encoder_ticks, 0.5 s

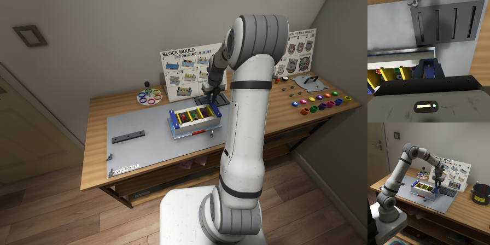R joints 8 31 99 0 50 -20, 602 -71 111, 0 1 -100, 21 -98 -1, 23. Torso joints 452. Base. Camera 0 142 678, 63 -6 -77, -10 -99 0
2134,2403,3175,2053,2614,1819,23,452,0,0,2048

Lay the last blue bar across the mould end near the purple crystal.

2134,2410,3180,2053,2603,1819,14,452,0,0,2048
